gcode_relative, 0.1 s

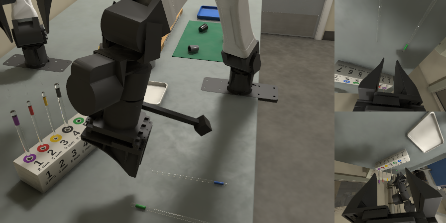R 240 -163 190, 36 41 -84, -77 64 -1, 75. L 441 136 57, 9 -24 -97, 100 5 8, 31. Camera 823 287 491, -77 -19 -61, -23 97 0

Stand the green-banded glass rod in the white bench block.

T2 G91 G1 X9.5 Y14.3 Z-2.4 A6.5 B0.8 C-0.8 S33.7
